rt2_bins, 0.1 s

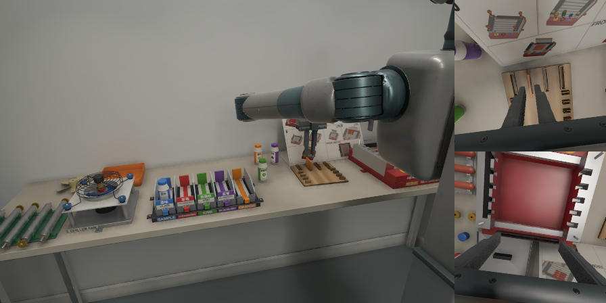R 603 -301 169, 0 0 -100, 0 100 0, 128. L 580 90 92, 0 0 -100, -7 -100 0, 20. Base. Camera -518 654 601, 91 -14 -38, -18 -98 -6

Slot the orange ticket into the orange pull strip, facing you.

0 128 128 128 128 128 128 0 128 128 123 128 128 128 216 128 128 128
